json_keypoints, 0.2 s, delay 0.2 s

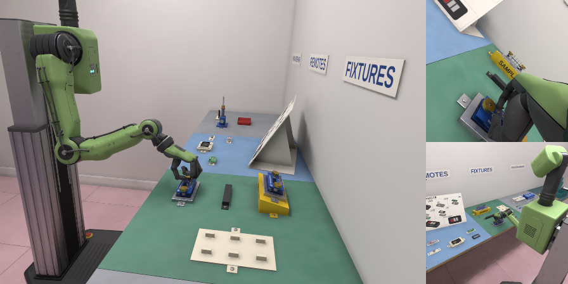R 537 -240 33, 14 -17 -98, 99 -1 14, 5, tips 17 32 107, 18 60 108, 7 43 72, -10 41 64. Base. Camera 646 -1129 475, -3 95 -31, 100 4 4
{"arm": {"points": [520.2, -219.8, 150.4, 524.9, -240.1, 31.6, 549.4, -240.3, 35.2], "thumb": [17.4, 32.0, 106.6], "index": [18.5, 60.4, 107.7], "middle": [6.5, 43.3, 72.1], "ring": [-9.9, 40.8, 64.1]}, "base": [0.0, 0.0, 0.000]}

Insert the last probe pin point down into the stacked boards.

{"arm": {"points": [518.7, -220.7, 158.8, 523.4, -241.1, 40.0, 547.6, -241.4, 43.5], "thumb": [17.4, 32.7, 106.0], "index": [18.0, 61.1, 107.8], "middle": [6.5, 43.3, 73.2], "ring": [-9.9, 40.1, 65.2]}}
